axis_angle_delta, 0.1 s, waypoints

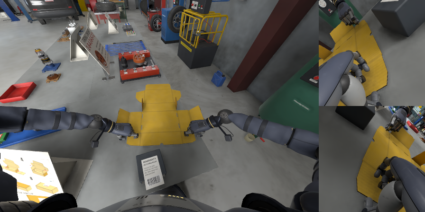R 412 -197 805, -1 15 -99, -5 99 15, 29, tips 16 17 107, 16 78 108, 6 43 75, -10 40 66, -21 39 59. L 396 173 805, 1 -16 -99, -5 99 -16, 29, tips 16 -17 107, 16 -78 108, 6 -43 74, -9 -40 66, -21 -40 59. Base. Head 0 49. Camera 128 0 1414, 66 0 -76, 0 -100 0

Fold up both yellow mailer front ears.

right position: -0.1 1.2 -0.4; rotation: -0.28 -0.95 -0.17 0.1; gripper: 3.0; thumb: 0.0 0.0 0.0; index: 0.0 0.0 0.0; middle: 0.0 0.0 0.0; ring: 0.0 0.0 -0.1; little: 0.0 0.0 0.0
left position: -0.1 -1.3 -0.5; rotation: -0.07 -0.51 0.86 0.6; gripper: 2.9; thumb: 0.0 0.0 0.0; index: 0.0 0.0 0.0; middle: 0.0 0.0 0.0; ring: 0.0 0.0 0.0; little: 0.0 0.0 0.0
base: 0.0 0.0 0.0
head: -0.5 0.0
